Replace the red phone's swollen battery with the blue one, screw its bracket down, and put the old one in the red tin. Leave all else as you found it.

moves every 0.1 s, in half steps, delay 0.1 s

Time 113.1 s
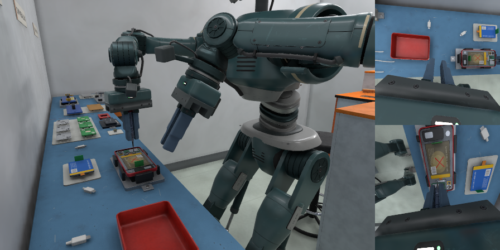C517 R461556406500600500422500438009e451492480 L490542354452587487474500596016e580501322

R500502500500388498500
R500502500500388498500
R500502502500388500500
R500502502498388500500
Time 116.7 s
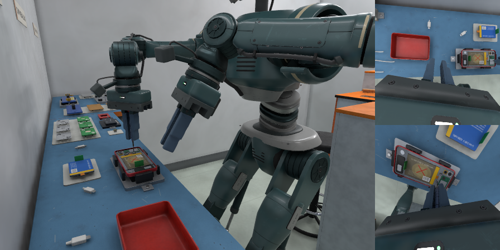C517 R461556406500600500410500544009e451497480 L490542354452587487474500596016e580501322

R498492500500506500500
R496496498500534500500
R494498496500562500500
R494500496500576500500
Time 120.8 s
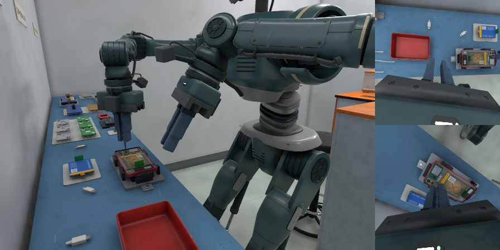C517 R457556403500600500598500479009e451495478 L490542354452587487474500596016e580501322

R500502500500386500500
R500502500500386498500e500496502
R500502500500384498500
R500502500500384498500
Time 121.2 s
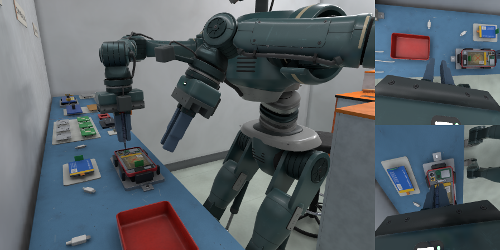C517 R457556404500600500581500559009e451496478 L490542354452587487474500596016e580501322

R500502500500386498500
R500504500498388498500
R500504500498388500500
R500502500500386500500
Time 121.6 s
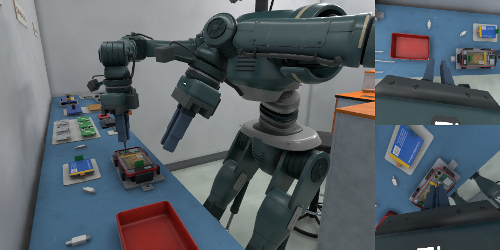C517 R456556404500600500509500600009e451496478 L490542354452587487474500596016e580501322

R500504500500386498500
R500504500500388498500
R500504500500388500500
R500504500500386500500
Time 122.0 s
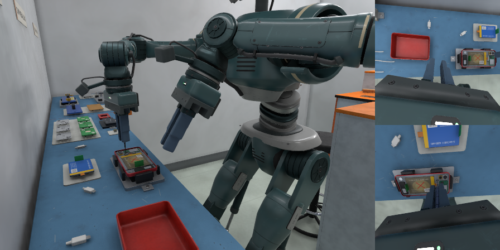C517 R456556403500600500432500574009e451497479 L490542354452587487474500596016e580501322

R500504500500394498500
R500504500500434498500
R500502500500476500500
hold
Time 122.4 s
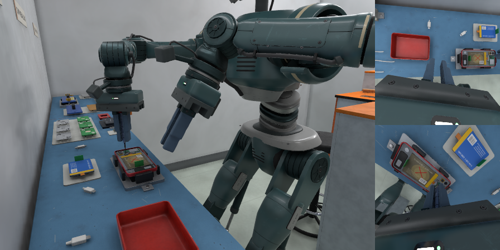C517 R456556403500600500401500513009e451498478 L490542354452587487474500596016e580501322

R500498500
hold
R500496500
R500494500
R500494500
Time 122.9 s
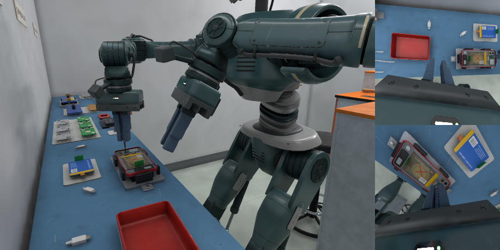C517 R456556404500600500401500511009e451497478 L490542354452587487474500596016e580501322

R500494500
hold
hold
R500498500
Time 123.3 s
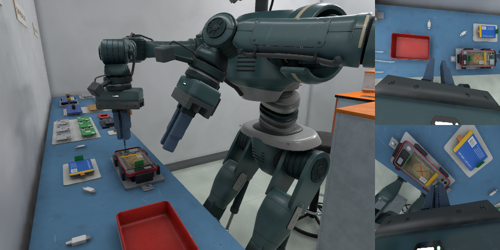C517 R456555404500600500401500511009e451497479 L490542354452587487474500596016e580501322

hold
hold
hold
hold
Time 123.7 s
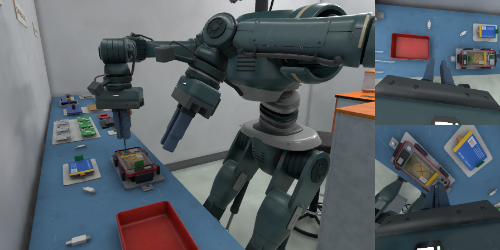C517 R456554404500600500401500511009e451497479 L490542354452587487474500596016e580501322

hold
hold
hold
hold
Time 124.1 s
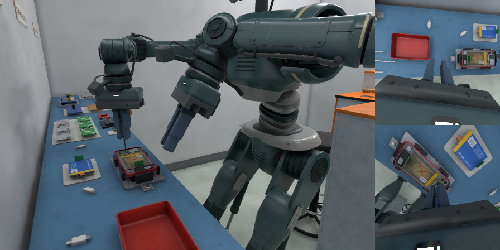C517 R456554404500600500401500511009e451497479 L490542354452587487474500596016e580501322

hold
hold
hold
hold
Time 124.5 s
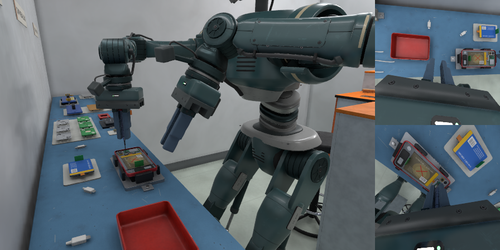C517 R456554404500600500401500511009e451497479 L490542354452587487474500596016e580501322

hold
hold
hold
hold
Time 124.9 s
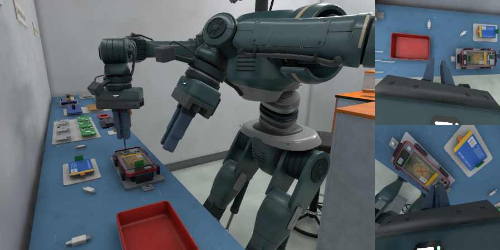C517 R456554404500600500401500511009e451497479 L490542354452587487474500596016e580501322

hold
hold
hold
hold
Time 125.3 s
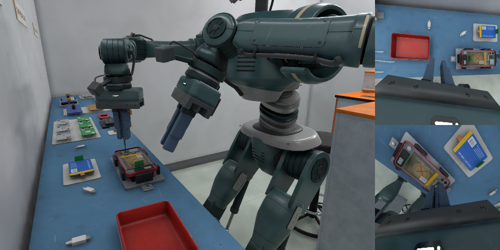C517 R456554404500600500401500511009e451497479 L490542354452587487474500596016e580501322

hold
hold
hold
hold
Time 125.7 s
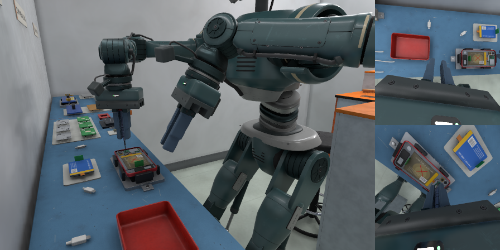C517 R456554404500600500401500511009e451497479 L490542354452587487474500596016e580501322

hold
hold
hold
hold
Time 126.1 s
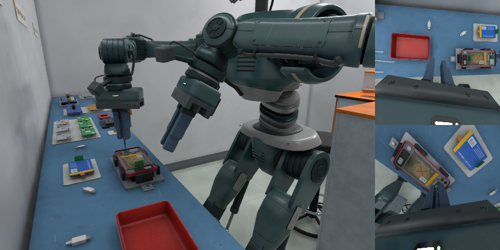C517 R456554404500600500401500511009e451497479 L490542354452587487474500596016e580501322

hold
hold
hold
hold
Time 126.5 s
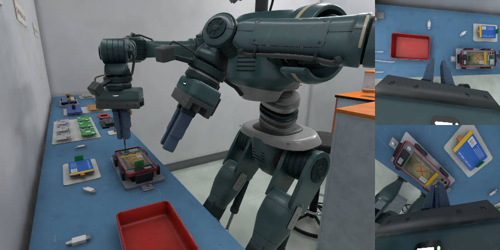C517 R456554404500600500401500511009e451497479 L490542354452587487474500596016e580501322

hold
hold
hold
R500492500
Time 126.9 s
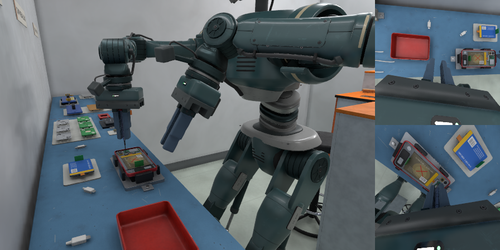C517 R456554404500600500401500511009e451497479 L490542354452587487474500596016e580501322

R500480500
R496468508500502500500
R493462522500506500500 L500500502
R481466551500512500500 L494502508
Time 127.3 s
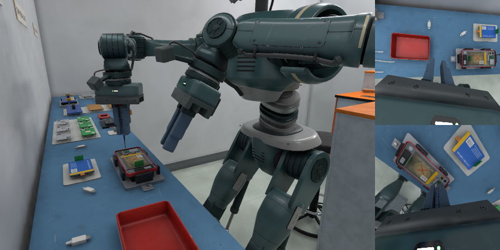C517 R456550404500600500401500512009e451495479 L490542354452587487474500596016e580501322

R472474577500518500500 L489504518500498500510
R467480593500524500500e487486594 L475508539500494500500
R465482597500526500500e493488598 L464512559500492500500
R463484599502526498500e501488596 L454514573500490500500
